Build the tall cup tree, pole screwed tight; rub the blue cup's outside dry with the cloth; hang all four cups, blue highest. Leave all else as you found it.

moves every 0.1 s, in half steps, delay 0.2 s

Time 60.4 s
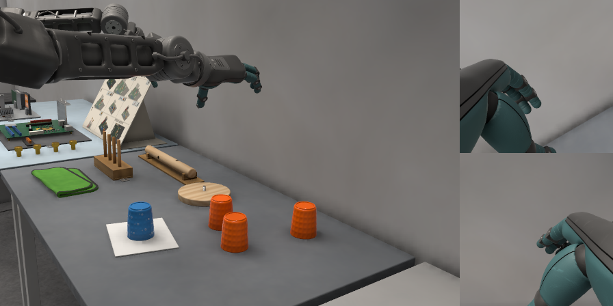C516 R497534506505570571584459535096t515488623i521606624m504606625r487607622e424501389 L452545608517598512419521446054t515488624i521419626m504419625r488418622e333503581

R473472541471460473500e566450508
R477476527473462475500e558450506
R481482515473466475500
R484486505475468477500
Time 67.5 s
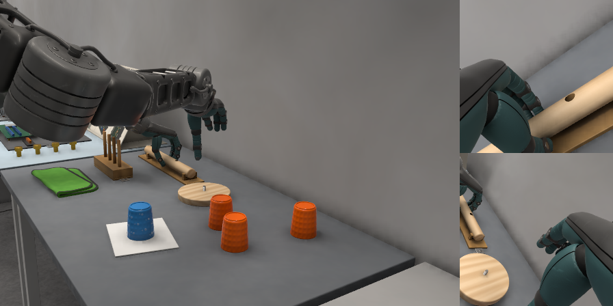C516 R487566514508594533523466591096t515488623i521606624m504606625r487607622e449521391 L454608609517598511418520446024t515475624i521437625m504436625r487436622e338548576

L498478500i500514495
L500456502
L500436502500500498500
L500416502498500496500
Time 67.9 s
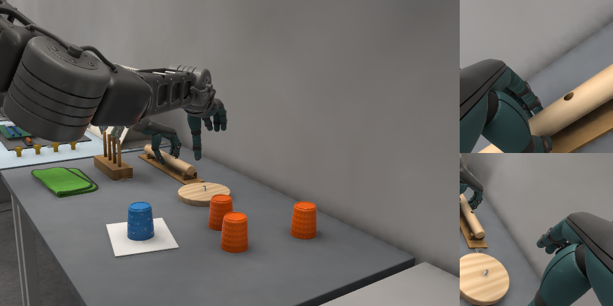C516 R487566514508594533523466591096t515488623i521606624m504606625r487607622e449521391 L454604609517598511418520446024t516475624i522437625m504436625r488437622e337548577

L498404504490500494500e483478531
L500396502482502491500e485474535
L502392500478502489500e489474534
L508398486474504487500e495480526
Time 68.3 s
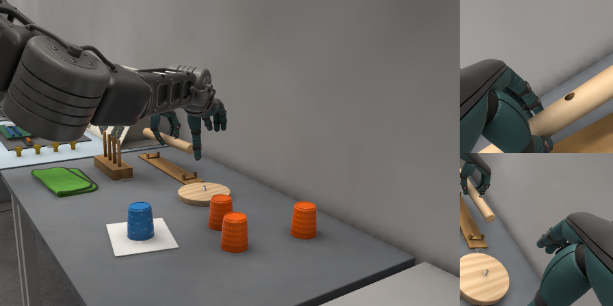C516 R487566514508594533523466591096t515488623i521606624m504606625r487607622e449520391 L454585609521598505419520445024t516475624i522437625m504436625r488437622e333544583

L515410470470504485500
L523426459467504483500
L528442449467504483500
L530454445467504483500
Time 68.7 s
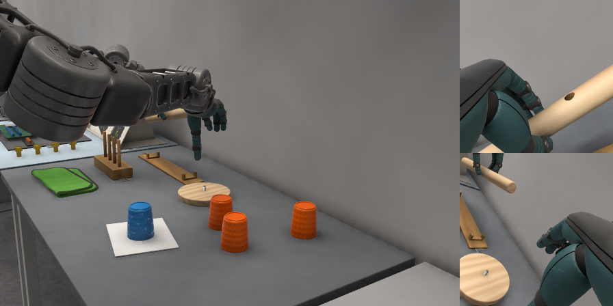C516 R487566514508594533523466591096t515488623i521606624m504606625r487607622e449521391 L457567603531594485420518443024t516475624i522437625m504436625r488437622e333541586

L530458441467504483500
L530460441465504483500
L530460441467504483500
L530462443467504483500
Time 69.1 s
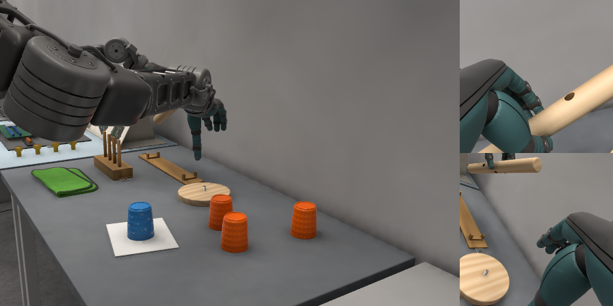C516 R487566514508594533523466591096t515488623i521606624m504606625r487607622e449521391 L464557591541583463420514442024t516475624i522437625m504436625r488437622e337543583

L530466443467504483500
L530476445467504483500
L528486447467504483500
L526494451467504483500
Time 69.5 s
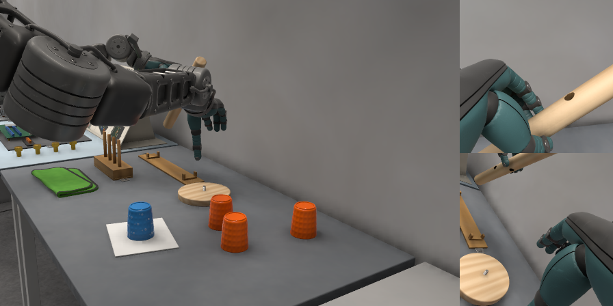C516 R487566514508594533523466591096t515488623i521606624m504606625r487607622e449521391 L470550578549566444420510441024t516475624i522437625m504436625r488437622e340546577

L526502453467504483500r500505498
L526506453467504483500
L526512453467504483500
L524512453467504483500e513512468
